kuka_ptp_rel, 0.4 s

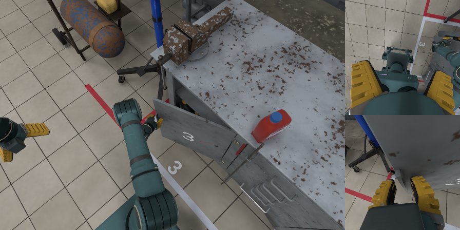R joints 21 81 -18 93 45 -58 1, 491 -472 578, 33 -77 -55, -92 -39 -1, 33. L joints -32 23 2 96 -18 74 41, 465 -11 1132, 0 0 -100, 0 -100 0, 87. Torso joints 56. Camera -13 -226 1772, 35 -25 -90, -67 -75 -5

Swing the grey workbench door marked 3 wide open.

R: PTP_REL {A1 -2.23, A2 -8.04, A3 2.80, A4 10.10, A5 4.81, A6 -0.86, A7 -1.33}
R: GRIP(31.0)
L: PTP_REL {A1 0.05, A2 0.01, A3 -0.02, A4 0.20, A5 -0.02, A6 -0.23, A7 0.00}
SET_torso({t1 1.4})
